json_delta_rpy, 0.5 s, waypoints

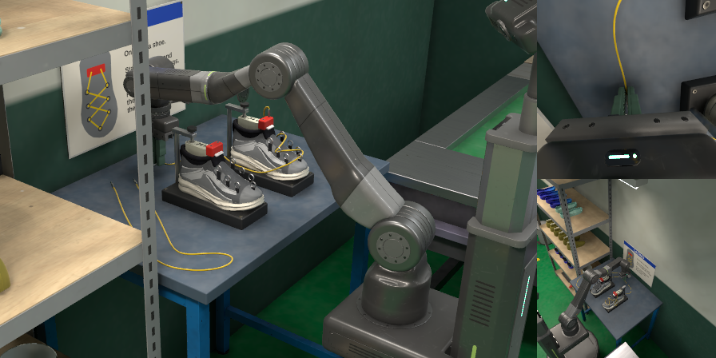R 716 38 35, 0 0 -100, -99 12 0, 4. Base. Camera -530 1361 859, 51 -74 -44, -82 -58 3

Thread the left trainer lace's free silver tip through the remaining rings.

{"arm": {"position": {"x": -27.7, "y": -14.0, "z": 80.2}, "rotation": {"roll": 0.0, "pitch": -0.1, "yaw": 28.7}, "grip": 0.00}, "base": {"forward": 0.1, "left": 0.0, "turn_left": 0.0}}
